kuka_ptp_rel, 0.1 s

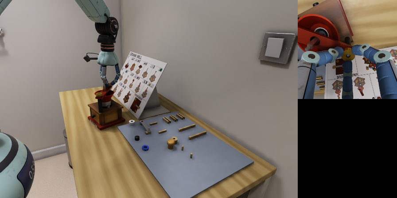R joints -35 32 97 -1 48 -15, 418 307 169, -3 2 -100, 64 77 -1, 19, tips 0 -17 146, 17 7 147, -14 9 145. Torso joints 317. Base. Camera 210 -494 428, 43 81 -39, 89 -46 3

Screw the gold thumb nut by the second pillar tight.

PTP_REL {A1 0.10, A2 -0.03, A3 0.07, A4 0.27, A5 -0.08, A6 11.51}
GRIP(3.9)
